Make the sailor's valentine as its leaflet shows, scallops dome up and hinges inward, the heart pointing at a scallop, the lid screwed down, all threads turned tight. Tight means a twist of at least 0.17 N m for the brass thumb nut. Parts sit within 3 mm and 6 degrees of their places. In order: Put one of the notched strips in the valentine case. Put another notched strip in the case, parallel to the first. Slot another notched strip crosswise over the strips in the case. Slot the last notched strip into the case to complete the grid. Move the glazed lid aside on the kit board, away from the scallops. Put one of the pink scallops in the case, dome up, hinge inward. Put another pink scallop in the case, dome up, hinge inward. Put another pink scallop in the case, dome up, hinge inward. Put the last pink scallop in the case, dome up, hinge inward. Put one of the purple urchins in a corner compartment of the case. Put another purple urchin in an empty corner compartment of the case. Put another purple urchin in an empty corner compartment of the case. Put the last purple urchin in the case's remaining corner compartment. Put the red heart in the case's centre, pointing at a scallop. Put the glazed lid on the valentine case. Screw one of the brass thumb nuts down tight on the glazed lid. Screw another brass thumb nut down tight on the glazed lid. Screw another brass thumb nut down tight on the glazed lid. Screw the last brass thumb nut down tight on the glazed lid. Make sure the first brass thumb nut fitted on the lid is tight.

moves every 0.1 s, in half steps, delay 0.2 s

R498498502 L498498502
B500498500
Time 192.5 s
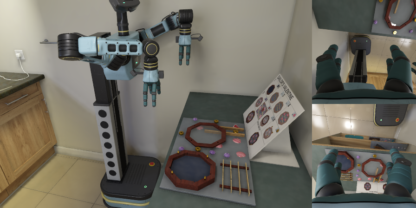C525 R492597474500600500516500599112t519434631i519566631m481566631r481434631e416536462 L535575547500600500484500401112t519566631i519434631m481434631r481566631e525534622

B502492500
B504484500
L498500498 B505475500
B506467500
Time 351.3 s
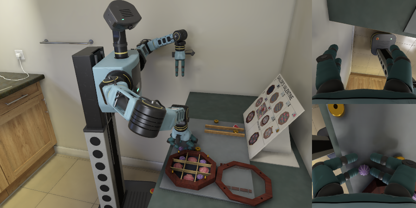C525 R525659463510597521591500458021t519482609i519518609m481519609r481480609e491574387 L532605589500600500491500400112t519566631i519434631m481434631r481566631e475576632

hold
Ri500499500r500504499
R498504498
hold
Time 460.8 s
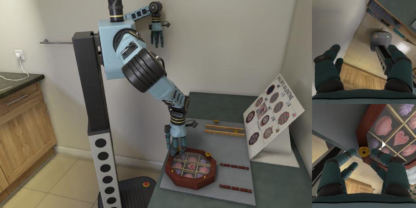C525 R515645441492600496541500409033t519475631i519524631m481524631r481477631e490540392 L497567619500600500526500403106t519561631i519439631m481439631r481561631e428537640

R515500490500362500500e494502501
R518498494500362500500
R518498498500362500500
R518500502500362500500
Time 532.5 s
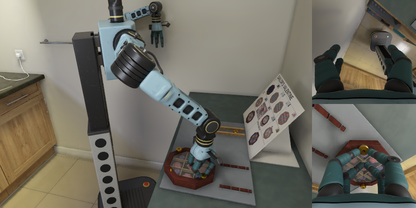C525 R536643408496600507411500454013t519485630i519514630m481506631r481494630e484536391 L497567619500600500526500403106t519561631i519439631m481439631r481561631e428535640

Rt500503499i500493498m500490495r500510495
Rt500504499i500493498m500489495r500511495
Rt500505499i500492497m500488494r500512494
Ri500491497m500486493r500513494
Rt500505499i500489496r500515493
Rt500506498i500488495m500484492r500516492
Rt500507497i500487494m500483491r500517491
Rt500508497i500486493m500482490r500518490
Ri500485493m500481489r500519490
Rt500509496i500483492m500480488r500520489
Rt500510496i500482491m500479487r500521488
R498506500t500511495i500481490m500478486r500522487
R498510500t500512495i500480490m500477486r500523486
R498512500t500512494i500479489m500476485r500524485
R500516500502506502500t500513494i500478488m500475484r500525484
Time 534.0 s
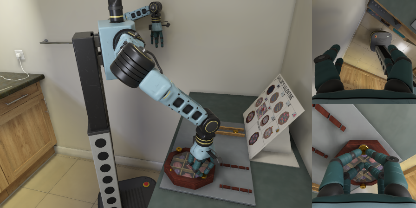C525 R536643408496600507411500454008t519487629i519511629m481505630r481495630e484536391 L497567619500600500526500403106t519561631i519439631m481439631r481561631e428535640

R504516502502532502500t500514494i500477487m500474483r500526483
R508516503502562502500t500515493i500476487m500473482r500527482
R510514503502582500500t500516493i500475486m500472481r500528481e502510498
R512514501502592500500t500516492i500474485m500471480r500529480
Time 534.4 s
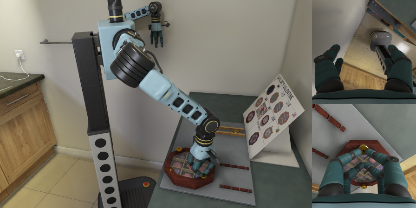C525 R536643408497600507409500458008t519487629i519511629m481505630r481495630e484536391 L496567619500600500526500403106t519561631i519439631m481439631r481561631e428535640

R514514499504594500500t500517492i500473484m500470479r500530479
R514514497504594502500t500518491i500472483m500469477r500530478
R514514495504594500500t500519491i500471482m500468477r500531477
R511514493502594500500t500519490i500470481m500467475r500532476
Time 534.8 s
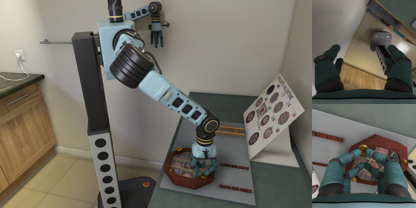C525 R538643409501600507400501508008t519487629i519511629m481505630r481495630e483537391 L496567619500600500526500403106t519561631i519439631m481439631r481561631e428535640

R511514491502594500500t500520490i500469480m500467474r500533475
R509514489502590500500t500521489i500468479m500466473r500534474
R507514491504564500500i500468478m500465472r500534472
Rt501522488i500467477m500464471r500535472
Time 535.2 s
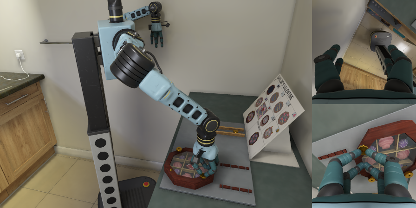C525 R541643408505600505419501559008t518487629i519511629m481505630r481495630e484537391 L496567619500600500526500403106t519561631i519439631m481439631r481561631e428535640

Rt502523488i500466477m500464470r500536471
Rt502524487i500465476m500463469r500537470
R500514498502504498500t502524486i500464474m500462467r500537468
hold
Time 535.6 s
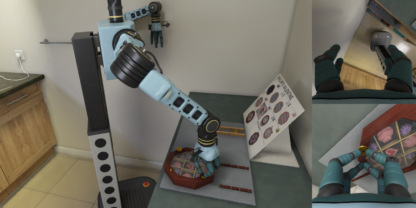C525 R541643407506600505438500578008t517487629i519511629m481505630r481495630e484536391 L496567619500600500526500403106t519561631i519439631m481439631r481561631e428535640

Rt502525486i500463473m500461466r500538467
hold
R502514498502506500500
R502514496502520500500
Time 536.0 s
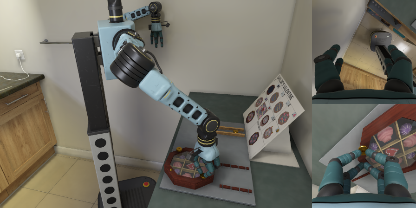C525 R541643407507600505439501579008t517487629i519511629m481504630r481495630e484536391 L496567619500600500526500403106t519561631i519439631m481439631r481561631e428535640

R503514494502538500500
R503514492502550500500
R503514492502552500500
R503514492500540498500
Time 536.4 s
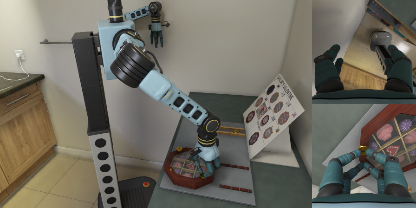C525 R542643407507600504449500586008t517487629i519511629m481504630r481495630e484536391 L496567619500600500526500403106t519561631i519439631m481439631r481561631e428535640

hold
hold
hold
hold
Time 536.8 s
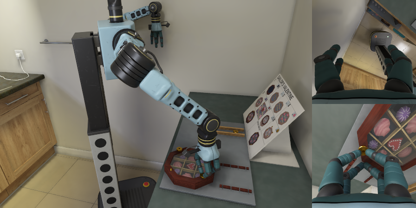C525 R542643406508600502467501594008t517487629i519511629m481504630r481495630e484536391 L496567619500600500526500403106t519561631i519439631m481439631r481561631e428535640

R500510498502494500500t501522488i500467477m500465471r500534472e496508496
R500504500502486500500t501510495i500483491m500484488r500516488
R500498500502486498500t501493501i500506500m500511499r500489499
R500492498t501487502i500515502m500521501r500479501
R500486498t501485503i500518503
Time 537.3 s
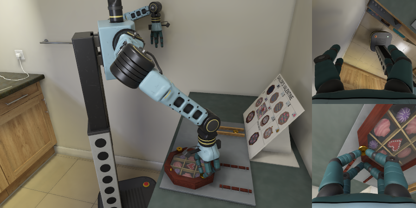C525 R542643406507600503463500593008t517487629i519511629m481505630r481495630e483537391 L497567619500600500526500403106t519561631i519439631m481439631r481561631e428535640

R498482500t501491502i500512502
R498486500500500500500t501498501i500505501
Ri500501500
R498498500
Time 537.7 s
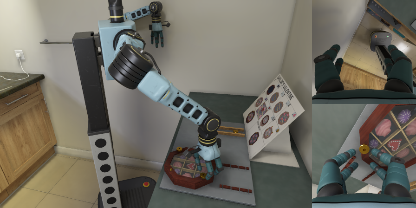C525 R543641406508600503460500592036t518473631i519526631m481523631r481476631e482536391 L497567619499600500526500403106t519561631i519439631m481439631r481561631e428535640

hold
hold
R508494521500476500500
R520488544500448500500
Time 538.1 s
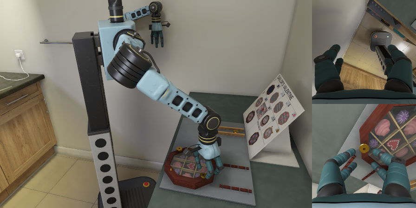C525 R542640406508600503460500592037t519474632i519527631m481525631r481474631e481536391 L497567619499600500526500403106t519561631i519439631m481439631r481561631e428535640

R533486573500414500500
R541488586500394500500
R546492596500382500500
R546494596502378500500
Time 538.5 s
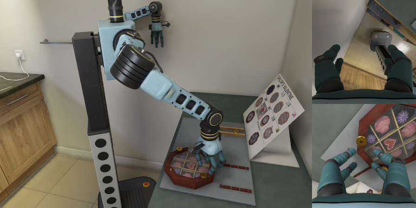C525 R545639412506600505438500579037t519474632i519527631m481525631r481474631e484537391 L497567619500600500526500403106t519561631i519439631m481439631r481561631e428535640

R544496594502376500500
R541496590502376498500
R541496586502374498500
R542498582500376498500
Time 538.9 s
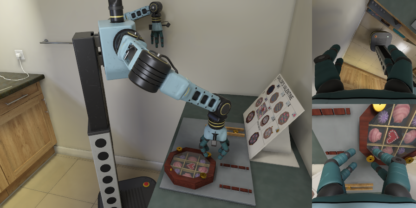C525 R553638429501600508402499518037t519474632i519527631m481525631r481474631e495542394 L497567619499600500526500403106t519561631i519439631m481439631r481561631e428535640

R544500580500376500500e577528543
R546502578500376498500e577524549
R550502575502376500500e578518555
R551502571502376498500
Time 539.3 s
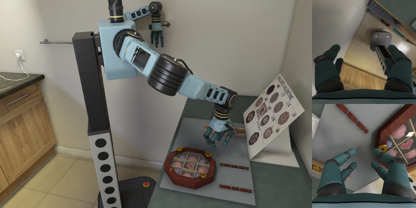C525 R560638444495600507416499446037t519474632i519527631m481525631r481474631e508547400 L497567619500600500526500403106t519561631i519439631m481439631r481561631e427535640

R553502569502376498500
R555504569500376498500
R559506568500376498500
R565508570500374498500
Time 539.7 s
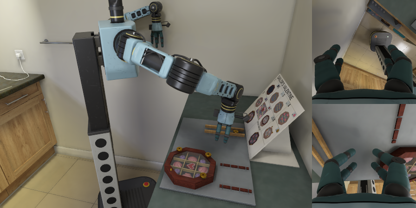C525 R569638456491600502474500403037t519474632i519527631m481525631r481474631e521551410 L497567619500600500526500403106t519561631i519439631m481439631r481561631e427535640

R569510571502374498500
R571514571502376498500
R571520571500380498500
R567526568500388498500
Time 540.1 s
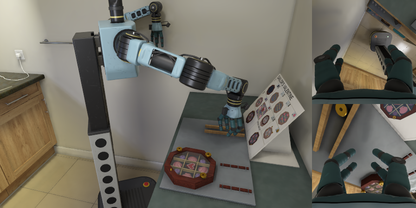C525 R580640469492600496547500412037t519474632i519527631m481525631r481474631e531554424 L497567619500600500526500403106t519561631i519439631m481439631r481561631e427535640

R554532555500410498500
R538534538502436498500
R520526518502466498500
R507514505
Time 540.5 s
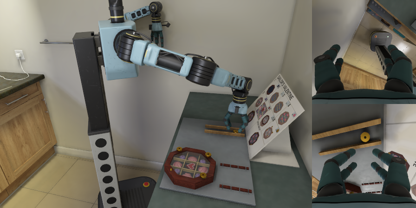C525 R591644481495600492592501461037t519474632i519527631m481525631r481474631e538559443 L497567619500600500526500403106t519561631i519439631m481439631r481561631e427535640

R500504498
R498500498500500498500
hold
R498500498
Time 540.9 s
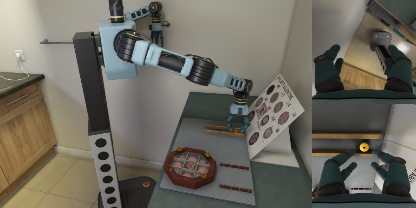C525 R594648484497600492597501475037t519474632i519527631m481525631r481474631e538561448 L497567619500600500526500403106t519561631i519439631m481439631r481561631e427535640

R498508498500500498500
R498518498
R500526498
R500526498500500498500
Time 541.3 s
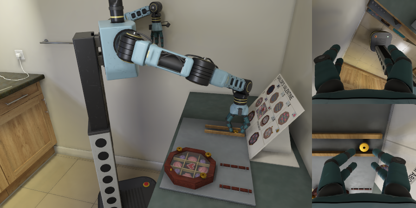C525 R594648484498600492597500475037t519474632i519527631m481525631r481474631e538561448 L497567619500600500526500403106t519561631i519439631m481439631r481561631e427535640

R500522498
R498516498
R496512498
R498506498
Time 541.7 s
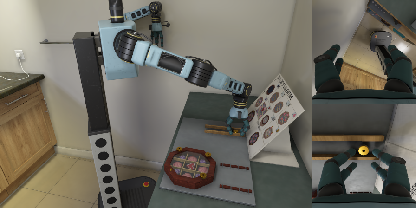C525 R594652484498600491597499475037t519474632i519527631m481525631r481474631e538563450 L497567619500600500526500403106t519561631i519439631m481439631r481561631e427535640

R498504498
hold
Rt499500499
hold
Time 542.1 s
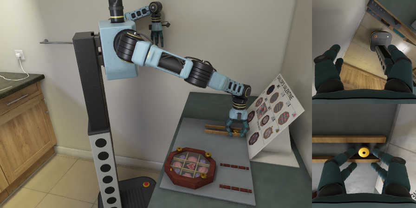C525 R594654484499600491597499475037t519474632i519527631m481525631r481474631e537564451 L497567619500600500526500403106t519561631i519439631m481439631r481561631e427535640

hold
Rt500506500i500494500m500494500r500505500
Rt500511500i500489500m500490500r500511500
Rt500504500i500497500m500498500r500502500
Rt500504499i500493498m500493498r500506498
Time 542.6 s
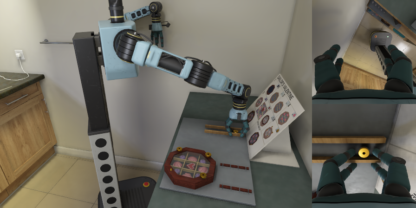C525 R594654484499600492597499475035t518474631i519526631m481524631r481475631e537564451 L497567619500600500526500403106t519561631i519439631m481439631r481561631e427535640

Rt500507498i500488496m500488496r500511497
Rt500509498i500486496m500486496r500514496
Ri500489497r500510497
Rr500506498
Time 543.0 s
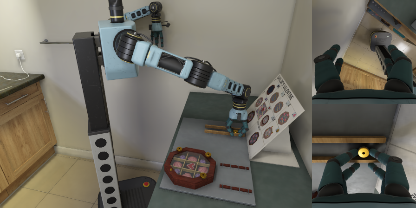C525 R594654484498600492597499475021t518480630i519517630m481515629r481484629e537564451 L497567619500600500526500403106t519561631i519439631m481439631r481561631e427535640

Rt500509497i500489496
hold
hold
R498492498
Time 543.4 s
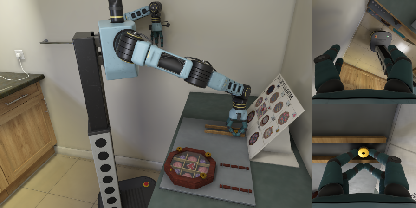C525 R594654484498600492597499475019t518481631i519517630m481507627r481493627e537564451 L497567619500600500526500403106t519561631i519439631m481439631r481561631e427535640

R498482496
R487464489
R474452477500498500500
R445448453
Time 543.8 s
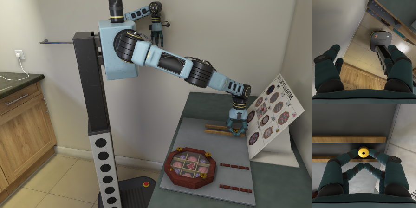C525 R594653484499600491597499475019t518482630i519517630m481507627r481493627e537564450 L497567619499600500526500403106t519561631i519439631m481439631r481561631e427535640

R421450432502496502500
R401460415502494502500e455454372
R395468410
R390478408500494502500
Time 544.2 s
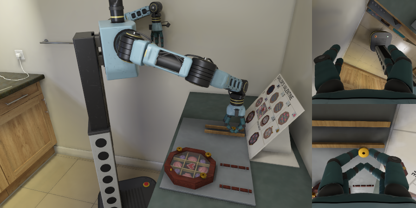C525 R587645477500600491597498476019t518482630i519517630m481507627r481493627e536557435 L497567619499600500526500403106t519561631i519439631m481439631r481561631e427535640

R388484409500494504500
R388488407500494504500
R390490406500494504500
R390494406498494502500
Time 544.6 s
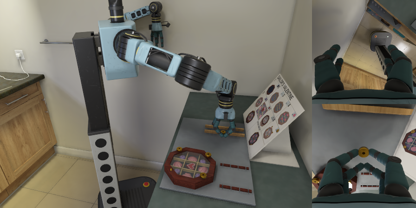C525 R570640461501600492598498480019t518482630i519517630m481507627r481493627e525551414 L497567619499600500526500403106t519561631i519439631m481439631r481561631e427535640

R388494407498494502500
R388496407498494502500
R388498407500494502500
R388500407
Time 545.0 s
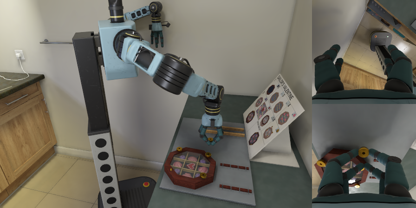C525 R552639445501600492599498484019t518482630i519517630m481507627r481493627e507546399 L497567619499600500526500403106t519561631i519439631m481439631r481561631e427535640

R390500408500494502500
R390500408e378460484
R392502408500494502500
R397504414500494502500
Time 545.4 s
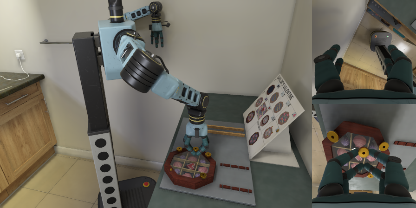C525 R533639428501600492599498487019t518482630i519517630m481507627r481493627e487539391 L497567619499600500526500403106t519561631i519439631m481439631r481561631e428535640

R406508421
R421510435498496500500
R443512451
R465510471
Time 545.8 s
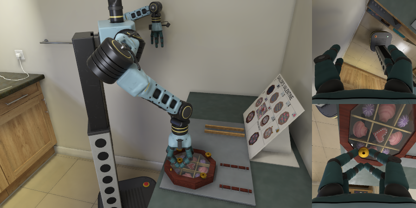C525 R516640413500600492600499491019t518482630i519517630m481507627r481493627e468531391 L497567619499600500526500403106t519561631i519439631m481439631r481561631e428535640

hold
hold
hold
hold
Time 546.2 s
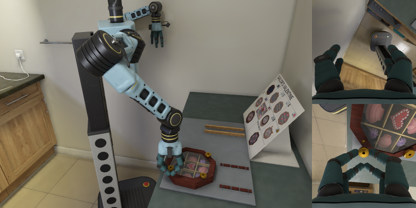C525 R508641406501600492600499492019t518482630i519517630m481507627r481493627e463528392 L497567619500600500526500403106t519561631i519439631m481439631r481561631e428535640

R501500508500500502500e498506498
R502500516
R502502524
R502502524500500502500
R502504518
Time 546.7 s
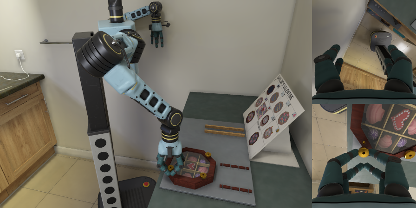C525 R508642407500600492600500492019t518482630i519517630m481507627r481493627e463529392 L497567619500600500526500403106t519561631i519439631m481439631r481561631e428535640

R501504510
R500506504
R498506500
R498506500
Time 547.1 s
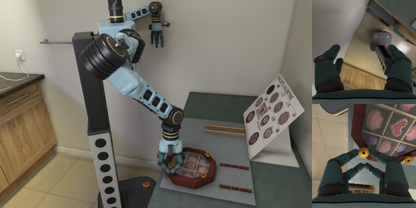C525 R509642411499600491600501492019t518482630i519517630m481507627r481493627e465530391 L497567619500600500526500403106t519561631i519439631m481439631r481561631e428535640

R498506500
R498506500
R498506500
hold
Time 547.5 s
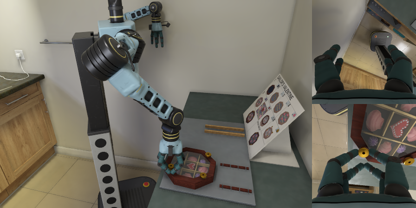C525 R509643411499600492600501492019t518482630i519517630m481507627r481493627e466530391 L497567619500600500526500403106t519561631i519439631m481439631r481561631e428535640

hold
hold
hold
R496500502500514500500i500486495m500496499r500503499
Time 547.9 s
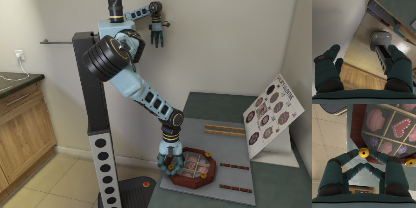C525 R509644411499600492600501492019t518482630i519517630m481507627r481493627e467531391 L497567619500600500526500403106t519561631i519439631m481439631r481561631e428535640

R494500503500536500500t500509497i500484494m500495498r500504498
R490498503500574500500e484514502
R486498505500608500500e478518502
R483498510500632500500e472520503
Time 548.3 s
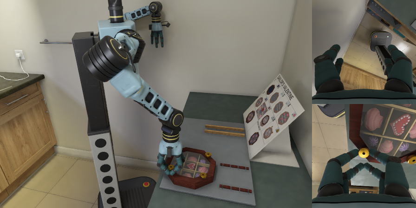C525 R508645411498600492599501484019t518482630i519517630m481506627r481493627e467531391 L497567619500600500526500403106t519561631i519439631m481439631r481561631e428535640

R485500514500640500500e472520503
R488500517500642500500e482510502
R492500519500640500500
R496498519500640500500e494498501
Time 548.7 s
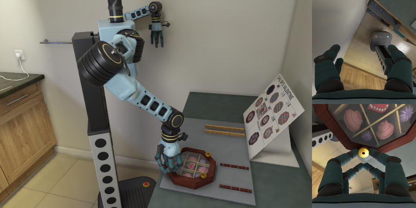C525 R506644412493600495565501424019t518482630i519517630m481506627r481493627e463534391 L497567619500600500526500403106t519561631i519439631m481439631r481561631e428535640

R500498518500642500500e490500501
R504498518500642500500e496496500
R508500517500642500500e492500501
R510500515500640500500e498496500
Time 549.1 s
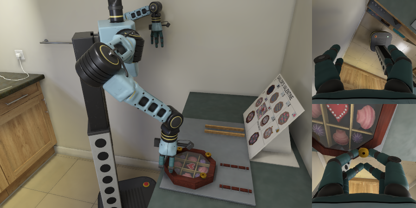C525 R505644416492600503476501403019t518482630i519517630m481506627r481493627e461535391 L497567619500600500526500403106t519561631i519439631m481439631r481561631e428535640

R513500513500642500500
R515498509500642500500e496502502
R517498504500642500500e494504503
R518498500500642500500e496498500
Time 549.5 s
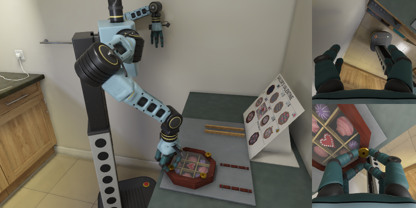C525 R507645418497600508411501454019t518482630i519517630m481506627r481493627e460535392 L497567619500600500526500403106t519561631i519439631m481439631r481561631e428535640

R518500496500642500500e494502501
R515500492500642500500e494502501
R513500489500642500500e496500500
R511498487500642502500e500500500
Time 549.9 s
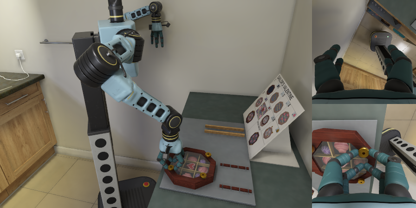C525 R510645419504600508407501536019t518482630i519517630m481506627r481493627e460535392 L497567619500600500526500403106t519561631i519439631m481439631r481561631e428535640

R509498485500642502500e496504500
R504498483500642502500e498504500
R500498482498642500500
R496498482498642500500
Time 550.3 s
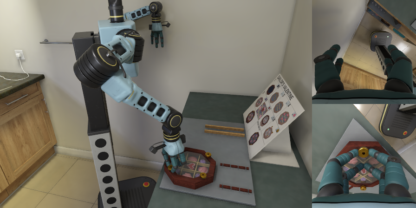C525 R513645416508600503465500594019t518482630i519517630m481506627r481493627e459536392 L497567619499600500526500403106t519561631i519439631m481439631r481561631e428535640

R492498483500640500500
R490498485500628500500
R489498487500616500500e459544516
R489498491500596500500e439568530
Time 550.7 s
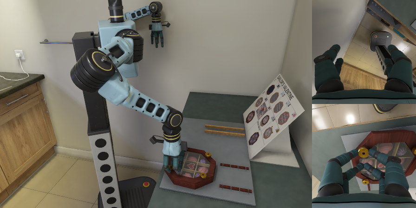C525 R513645413507600496547500588019t518482630i519517630m481506627r481493627e456539392 L497567619499600500526500403106t519561631i519439631m481439631r481561631e428535640

R492498497500562500500e445568532
hold
hold
hold
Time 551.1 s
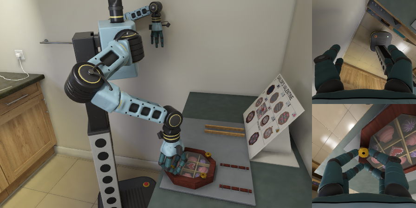C525 R511645411504600493585500553019t518482630i519517630m481506627r481493627e447549396 L497567619500600500526500403106t519561631i519439631m481439631r481561631e428535640

hold
R500498500500496500500t500506498i499490496m500497499r500503499
R500498500500486500500t500502500i500498500m500499500r500501500
R504498504500448500500t500498500i500502500m500502500r500498500
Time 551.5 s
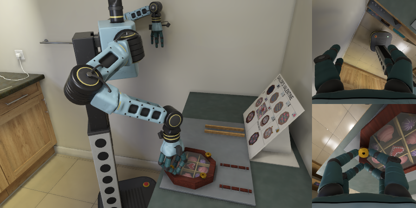C525 R511645411504600493585501552019t518482630i519517630m481506627r481493627e446551397 L497567619499600500526500403106t519561631i519439631m481439631r481561631e428535640

R509500507500406500500t500496500i500503500m500504500r500496500
R511500513500376500500t500495500i500505500m500508501r500492501e538454478
R509500513500366500500t500495500i500505499m500512502r500489502e558438474
R506500518500364500500t500499500i500503500m500512503r500489503e572428475 Le500498498
